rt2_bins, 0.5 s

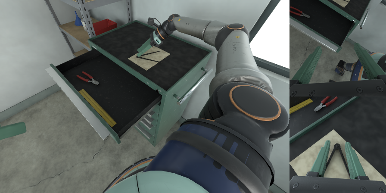R 546 -483 143, 54 50 -68, 68 -73 -1, 36. L 324 53 341, 18 -74 -65, -80 -49 34, 80. Camera 92 -54 535, 43 -44 -79, -72 -69 0

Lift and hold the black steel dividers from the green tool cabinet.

0 130 131 119 128 128 128 142 128 128 128 128 128 128 0
